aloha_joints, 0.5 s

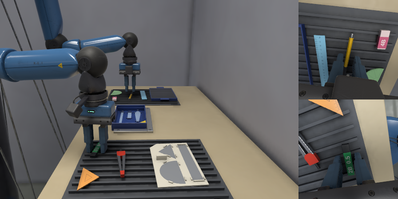R joints 15 -10 105 0 -95 -97, 362 -290 21, 0 0 -100, -99 14 0, 27. L joints 2 0 100 0 -100 -98, 435 229 50, 0 0 -100, -100 9 0, 22. Torso joints 807. Base. Camera 472 -848 317, 5 96 -29, 100 -5 1
[0.040, -0.002, 1.746, 0.003, -1.744, -1.705, 0.23, 0.256, -0.178, 1.833, -0.002, -1.653, -1.689, 0.29, 0.807, 0.000, 0.000, 0.000]

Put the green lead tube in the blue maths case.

[0.040, -0.002, 1.746, 0.003, -1.744, -1.705, 0.23, 0.255, -0.179, 1.833, -0.004, -1.652, -1.687, 0.00, 0.807, 0.000, 0.000, 0.000]
